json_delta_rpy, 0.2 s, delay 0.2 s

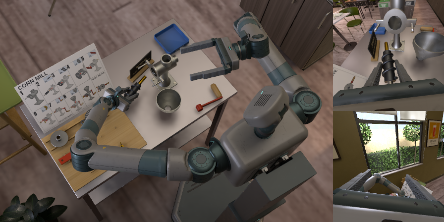R 375 130 681, 28 96 -9, 92 -29 -27, 128. L 639 242 99, 30 -69 -65, -91 -41 1, 47. Camera -208 607 1920, 34 -23 -91, -50 -87 4

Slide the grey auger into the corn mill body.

{"left": {"position": {"x": -0.7, "y": -2.4, "z": 23.0}, "rotation": {"roll": -0.3, "pitch": 0.1, "yaw": -6.1}, "grip": 0.28}}
